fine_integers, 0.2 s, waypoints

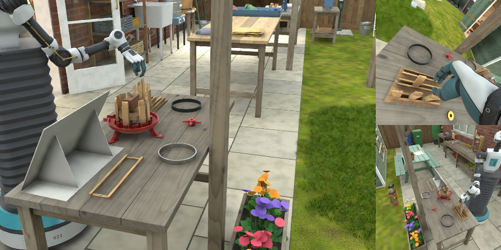R 559 -282 948, 9 3 -100, 43 -90 1, 16, tips 15 31 125, 24 62 126, 6 62 125, -10 40 66, -21 39 60. Base. Camera -299 -2093 1509, 50 77 -40, 84 -55 -1
55890,-28180,94846,-30530,-6903,-1455,1581,1500,3141,12460,2406,6223,12581,649,6222,12540,-1015,4000,6633,-2117,3931,5952,0,0,0

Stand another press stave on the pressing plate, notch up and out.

58926,-24007,93966,-30008,-8993,-685,1578,1506,3130,12474,2402,6175,12548,650,6207,12533,-1019,4021,6591,-2163,3907,5894,-1,-2,0
